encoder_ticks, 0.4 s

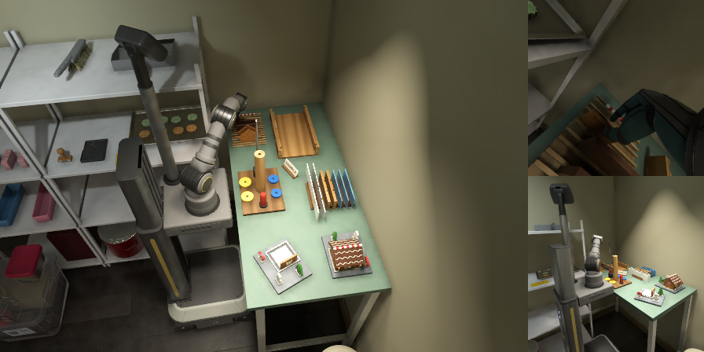R joints -46 46 24 81 4 23 -34, 275 533 925, 0 1 -100, 3 100 1, 6, tips 13 26 105, 13 53 106, 5 36 62. Torso joints 571. Base. Camera 176 -985 2243, 10 64 -77, 99 -17 -1
1526,2567,2316,2969,2088,2306,1666,6,13,26,105,13,53,106,5,36,62,571,0,0,2048

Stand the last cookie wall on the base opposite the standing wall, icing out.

1519,2588,2308,2961,2083,2299,1667,0,13,32,105,14,45,106,5,36,61,571,0,0,2048
